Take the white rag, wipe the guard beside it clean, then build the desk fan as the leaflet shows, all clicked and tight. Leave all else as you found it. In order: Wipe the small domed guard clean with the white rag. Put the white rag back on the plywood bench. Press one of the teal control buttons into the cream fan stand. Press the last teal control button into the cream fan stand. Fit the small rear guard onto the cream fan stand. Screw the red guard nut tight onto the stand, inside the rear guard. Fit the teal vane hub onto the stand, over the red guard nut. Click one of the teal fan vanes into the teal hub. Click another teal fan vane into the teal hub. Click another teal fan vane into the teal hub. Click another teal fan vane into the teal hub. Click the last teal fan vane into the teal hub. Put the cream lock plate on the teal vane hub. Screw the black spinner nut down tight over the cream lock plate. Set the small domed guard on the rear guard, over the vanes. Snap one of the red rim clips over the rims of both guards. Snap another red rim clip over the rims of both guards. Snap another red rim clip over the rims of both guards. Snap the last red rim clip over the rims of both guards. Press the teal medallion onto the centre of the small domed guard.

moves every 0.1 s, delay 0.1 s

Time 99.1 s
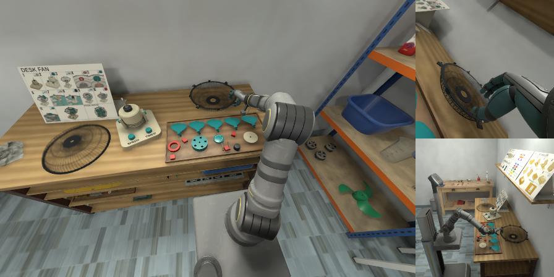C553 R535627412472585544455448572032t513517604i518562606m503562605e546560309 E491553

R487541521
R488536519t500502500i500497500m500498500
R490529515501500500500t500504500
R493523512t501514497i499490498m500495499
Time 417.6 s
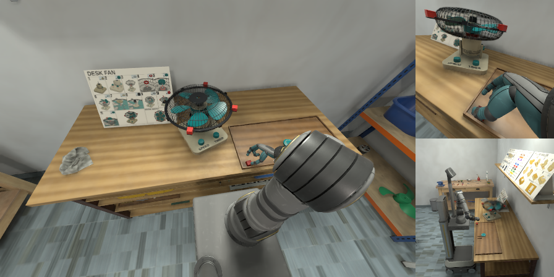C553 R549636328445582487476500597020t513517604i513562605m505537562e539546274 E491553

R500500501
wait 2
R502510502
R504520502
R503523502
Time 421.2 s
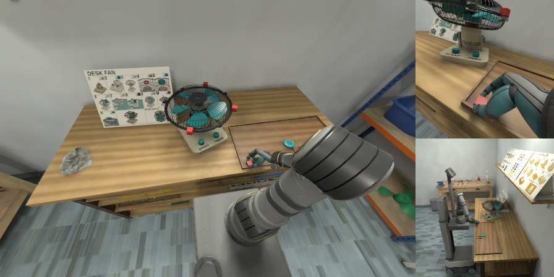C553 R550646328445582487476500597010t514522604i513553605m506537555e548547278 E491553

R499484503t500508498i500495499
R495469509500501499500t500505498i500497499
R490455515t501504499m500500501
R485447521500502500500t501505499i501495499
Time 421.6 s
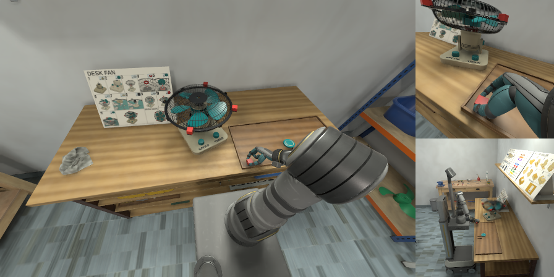C553 R549641329445583487477500597010t513523604i513553605m506538553e543546276 E491553

R483445525500502501500t501506499i501494498
R482446527500502501500t500507498i501493498
R481446528500502501500t500508498i501491497m500500499e473503491
R480447528500503501500t500510497i501491497
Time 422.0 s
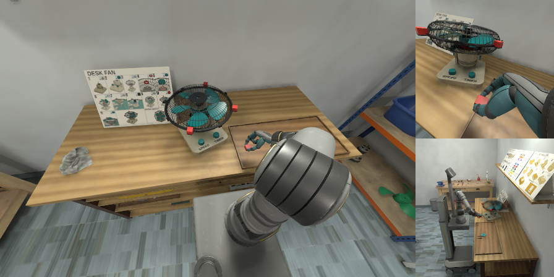C553 R543619339445583488479500598010t513523604i513553605m506538554e527546269 E491553

R480448528t501511497i502489497
R479449530500503501500i502490497
R477452533500503501500
R473458537500504501500
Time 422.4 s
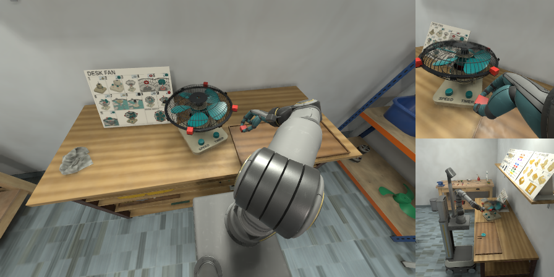C553 R535600349445583490483501598009t513523604i513553605m506538553e522547267 E491553

R470465540501504501500
R466473543501504500500
R463479545501505500500
R460486546500505500500
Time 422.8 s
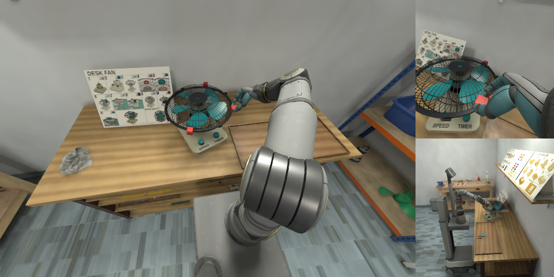C553 R524588363444583492487501599009t513524604i513553605m506538553e527546270 E491553

R458492545500506501500
R456496543501506501500
R453498541501507500500
R449499537502507500500
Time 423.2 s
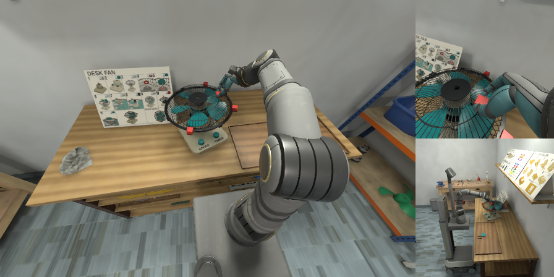C553 R508585379444582495494502600009t513524604i513553605m506537553e536546279 E491553

R446499532502508500500
R443500525502508501500
R440501518501509500500
R439502509501509500500
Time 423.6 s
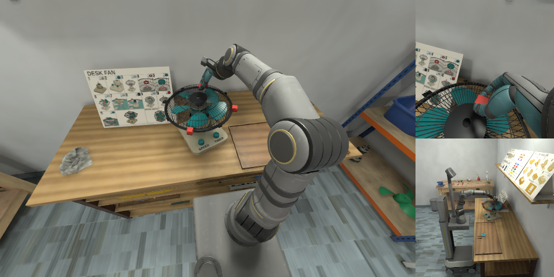C553 R489584390443582501503501600009t513524604i513553605m506537553e540549290 E491553

R438504501501509500500
R439508493501509500500
R443512489501508500500
R457513489501507500500
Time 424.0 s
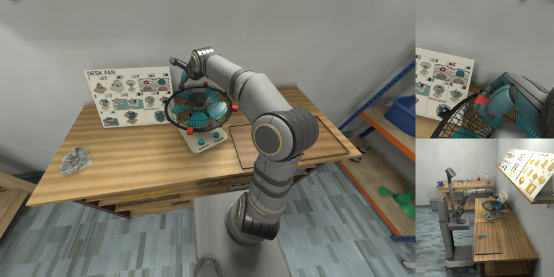C553 R467586390444582508514501599009t513524604i513553605m506537553e532551294 E491553

R473512492t501506499i500493498
R487508496t501503500i500496499
R495505499500501500500m500500501
R499502500
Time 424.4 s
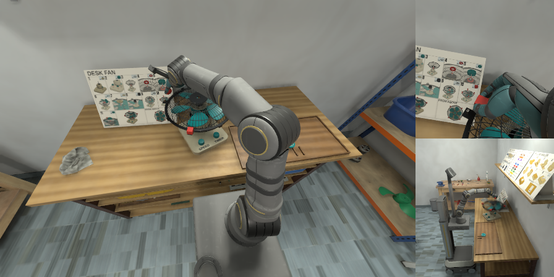C553 R456590388444582511519500598011t514522604i513553605m506537553e529551295 E491553

Rt501505499m500500502
hold
hold
hold
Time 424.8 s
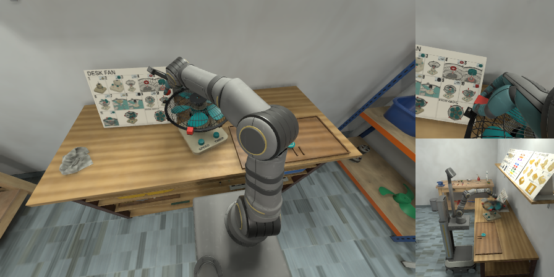C553 R456590388445582511519500598011t514522605i513553605m506537555e529551295 E491553

R494506501
R488513501501499500500
R485518502
R487518502
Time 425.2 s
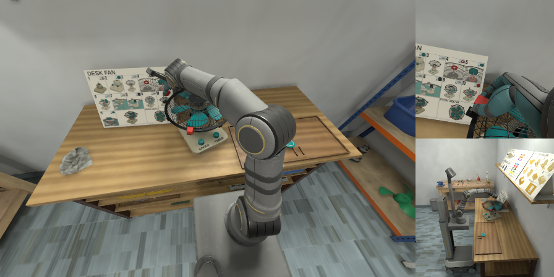C553 R454593388445582511519499598011t514522605i513553605m506537555e527552297 E491553

R493514501
R497510500
R501506500
R501505501
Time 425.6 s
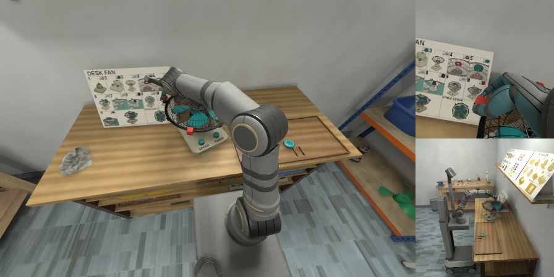C553 R451598388445582512519499598010t514522605i513553605m506537555e526553298 E491553

R501503501
R500503500t499505499
hold
hold
